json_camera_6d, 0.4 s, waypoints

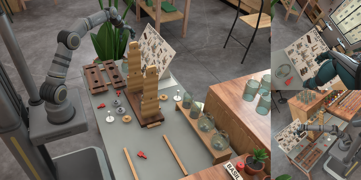R -54 -323 1441, 0 78 62, 86 -32 40, 65, tips 13 0 104, 18 77 105, 4 78 105. Base. Camera 1011, -3 -74 -67
{"arm": {"position": [-0.054, -0.323, 1.441], "rotation": [-0.513, -0.534, 0.672, 0.858, -0.323, 0.398], "gripper": 0.065, "thumb": [0.013, 0.000, 0.104], "index": [0.018, 0.077, 0.105], "middle": [0.004, 0.078, 0.105]}, "base": [0.000, 0.000, 0.000]}

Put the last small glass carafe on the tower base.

{"arm": {"position": [-0.067, -0.238, 1.579], "rotation": [-0.579, -0.537, 0.613, 0.815, -0.404, 0.415], "gripper": 0.065, "thumb": [0.013, 0.000, 0.104], "index": [0.018, 0.078, 0.105], "middle": [0.004, 0.078, 0.105]}, "base": [0.000, 0.000, 0.000]}
